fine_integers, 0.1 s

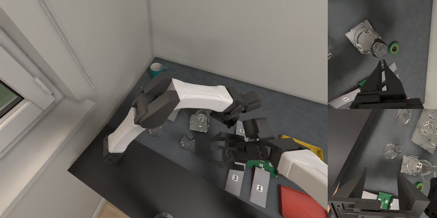R 259 -41 925, 4 43 -90, 91 35 21, 75. L 444 7 908, 43 -4 -90, 90 -11 43, 6. Camera 15 34 1493, 47 26 -84, 49 -87 0
25950,-4143,92507,-15730,-24125,-5836,7500,44442,653,90791,20852,18505,4349,568

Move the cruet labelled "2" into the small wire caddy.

25943,-4137,92507,-15725,-24127,-5835,7500,44395,700,90489,20853,18499,4341,0
